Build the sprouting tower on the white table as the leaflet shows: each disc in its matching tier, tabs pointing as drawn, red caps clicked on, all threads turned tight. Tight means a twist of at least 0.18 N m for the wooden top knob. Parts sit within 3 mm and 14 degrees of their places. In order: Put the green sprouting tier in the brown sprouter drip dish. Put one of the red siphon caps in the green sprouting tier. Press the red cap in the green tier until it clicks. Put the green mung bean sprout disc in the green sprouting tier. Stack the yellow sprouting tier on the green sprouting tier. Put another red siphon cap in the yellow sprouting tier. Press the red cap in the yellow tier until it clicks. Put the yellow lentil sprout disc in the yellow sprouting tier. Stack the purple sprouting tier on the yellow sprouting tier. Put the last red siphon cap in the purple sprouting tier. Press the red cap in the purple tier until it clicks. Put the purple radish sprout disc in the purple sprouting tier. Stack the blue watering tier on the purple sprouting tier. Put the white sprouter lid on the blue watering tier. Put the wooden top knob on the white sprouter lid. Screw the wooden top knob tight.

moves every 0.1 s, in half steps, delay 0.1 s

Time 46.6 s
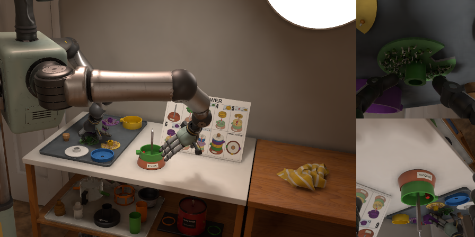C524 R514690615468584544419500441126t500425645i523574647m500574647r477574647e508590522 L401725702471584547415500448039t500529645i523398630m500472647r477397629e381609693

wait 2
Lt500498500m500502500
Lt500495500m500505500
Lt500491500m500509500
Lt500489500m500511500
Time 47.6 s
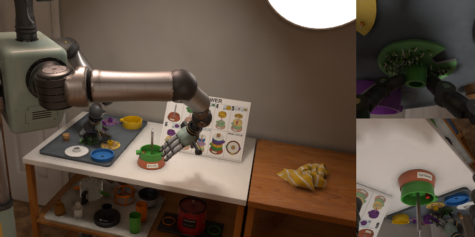C524 R514690615468584544419500441126t500425645i523574647m500574647r477574647e508590522 L401725702471584547415500448020t500521644i523399630m500482646r477398630e381609693

L498494499t500487496r500507506
L498476499i500506505r500506505
L501454498i500507505r500507505e496470507
L506438494500502500500m500518493r500506504
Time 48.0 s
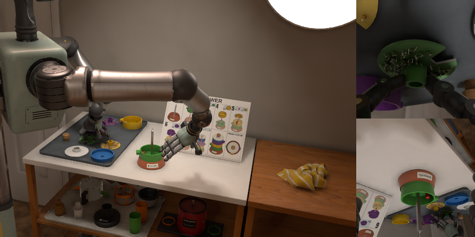C524 R514690615468584544419500441126t500425645i523574647m500574647r477574647e508590522 L401722702472584547415500448018t500519644i523406637m500483646r477406637e380608694

L513428489500506500500
L539432474500518500500r500504502e524456498
L564440459500530500500r500505503e560450485
L581446450502538501500e583448475
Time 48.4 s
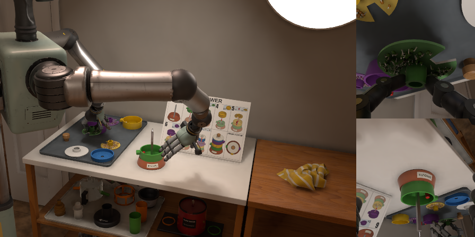C524 R514690615468584544419500441126t500425645i523574647m500574647r477574647e508590522 L407708698477584549410500457018t500519644i523414642m500483646r477413641e381599695

L590448447502540501500r500505503e582452468
L589452444500542500500e579444461
L588454446500542500500e570448460
L585454448502540501500e558458462
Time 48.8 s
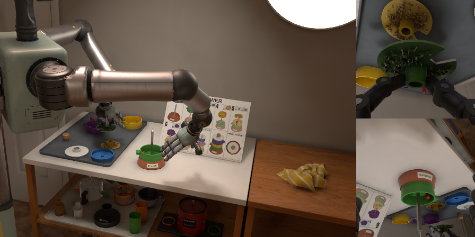C524 R515690615468584544419500441126t500425645i523574647m500574647r477574647e508590522 L427698687493584554401500486018t500519644i523414642m500483646r477418644e397587688

L588452446500542500500
L590454447500542500500
L590452447500542500500
L587454447500542500500
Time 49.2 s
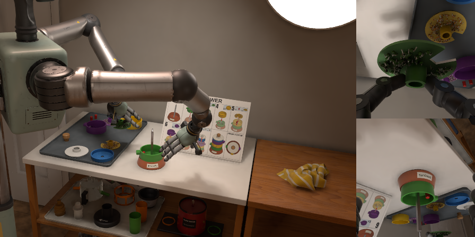C524 R514690615468584544419500441126t500425645i523574647m500574647r477574647e508590522 L447688676509584554402500517018t500519644i523414642m500483646r477418644e408579681

L589454448500542500500e523468474
L589456448500542500500e524472472
L586458449500538500500e519474476
L580474452498528499500
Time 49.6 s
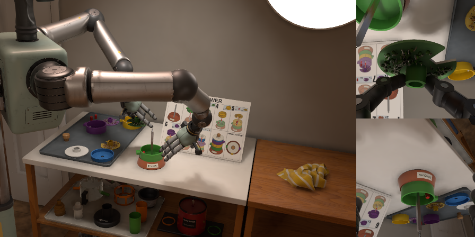C524 R514690615468584544419500441126t500425645i523574647m500574647r477574647e508590522 L467679665525584549412499547018t500519644i523414642m500483646r477418644e413573675

L572488457498518499500
L554500467500510500500
L537502478
L519502488
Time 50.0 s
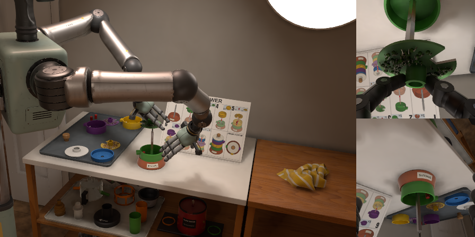C524 R515690615468584544419500441126t500425645i523574647m500574647r477574647e508590522 L482677657530584545418499557018t500519644i523414642m500483646r477418644e420572669

L503500495499502497500
hold
hold
hold
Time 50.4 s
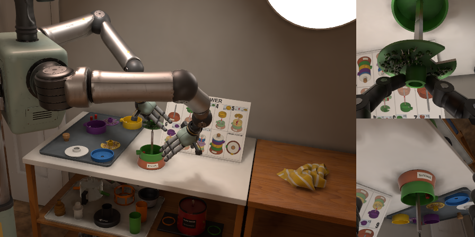C524 R514690615468584544419500441126t500425645i523574647m500574647r477574647e508590522 L483677656532584544419500558018t500519644i523414642m500483646r477418644e421573668

hold
L497512501501500498500
L496528502503502495500
L496536502
L496534500e509522496
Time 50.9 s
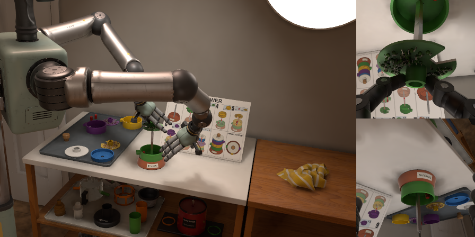C524 R515690615468584544419500441126t500425645i523574647m500574647r477574647e508590522 L483680656533583545419501558018t500519644i523414642m500483646r477418644e421575668

L496534500e511520493
L498538499
L498548499
L498554499e502552504
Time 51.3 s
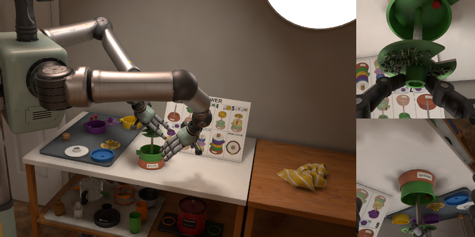C524 R514690615468584544419500441126t500425645i523574647m500574647r477574647e508590522 L483688656534583545419501559018t500519644i523414642m500483646r477418644e424580667

L497562498e500568507
L496560500
L497550501
L497538501e497540501
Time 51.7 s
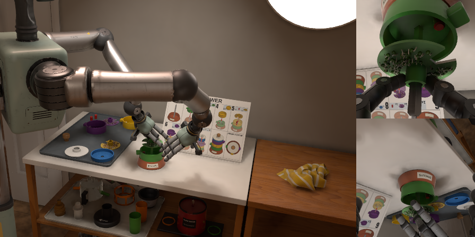C524 R515690615468584544419500441126t500425645i523574647m500574647r477574647e508590522 L483701656534583545419501558018t500519644i523414642m500483646r477418644e424592668

L497518498e494528506
L496504500e497510505
hold
hold
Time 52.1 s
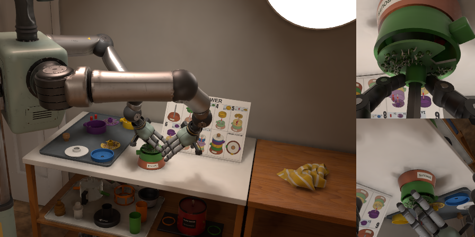C524 R514690615468584544419500441126t500425645i523574647m500574647r477574647e508590522 L483707656534583545419501559018t500519644i523413642m500483646r477418644e424597668

L497504498
L498510496
L498518496
L498524499
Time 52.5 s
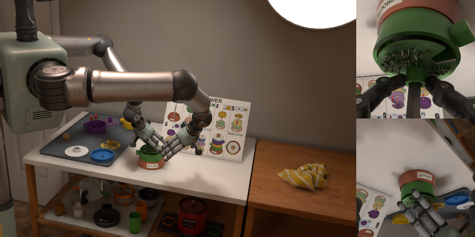C524 R514690615468584544419500441126t500425645i523574647m500574647r477574647e508590522 L483708656534583545419501559018t500519644i523413642m500483646r477418644e424598668

L497530501e496534500
L496528500e489540507
L497526501
L498522499
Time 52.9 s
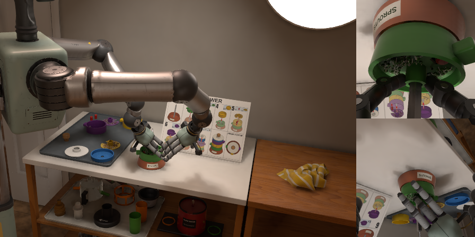C524 R515690615468584544419500441126t500425645i523574647m500574647r477574647e508590522 L483714656534583545419501558018t500519644i523413642m500483646r477418644e423604668

L498514499
hold
hold
hold
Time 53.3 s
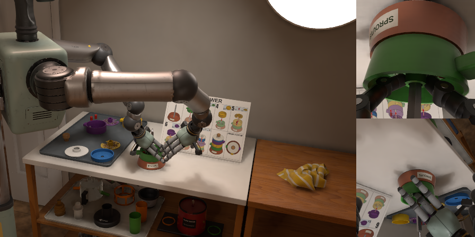C524 R514690615468584544419500441126t500425645i523574647m500574647r477574647e508590522 L483717656534582545419501559018t500519644i523413642m500483646r477418644e423607667

Lt500491497i500498499m500514495
L497498501t500497499i500499500m500505499
Lt500501500m500499500
hold
L498498499t500501500
L498494499t500501500m500500499
L498476499t500503500m500497500r500499499
L495458497t500505500i500498499m500496500
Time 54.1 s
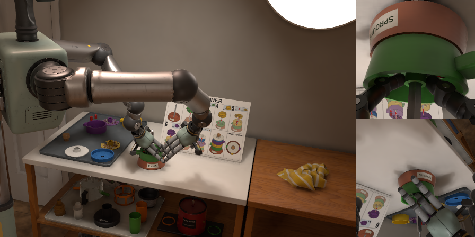C524 R514690615468584544419500441126t500425645i523574647m500574647r477574647e508590522 L483717656534583545419501559022t500521645i523414642m500481646r477418644e423607667

L484446481t500504500i500497498r500497499
L471448462i500491493r500489493
L471458462i500490493r500488492e512480488
L476472470i500489491m500499500r500488491
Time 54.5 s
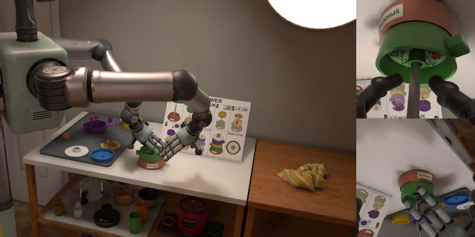C524 R514690615468584544419500441126t500425645i523574647m500574647r477574647e508590522 L480707652534583545419502559030t500525645i523411640m500477646r477413641e423602669

L487486483i500491493r500489491
L494496494r500491493
Lr500495496
Li500496497
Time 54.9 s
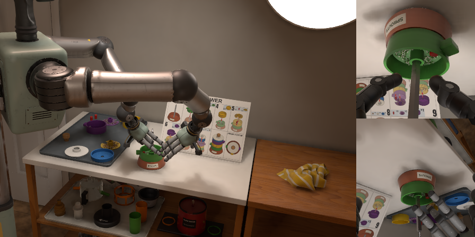C524 R515690615468584544419500441126t500425645i523574647m500574647r477574647e508590522 L477704647534583545419501559031t500525645i523401633m500476646r477405636e424600667

Lr500496497
L498498499
Lt500503501i500500499m500497501r500498498
Lt500514505i500506505m500485504r500505504
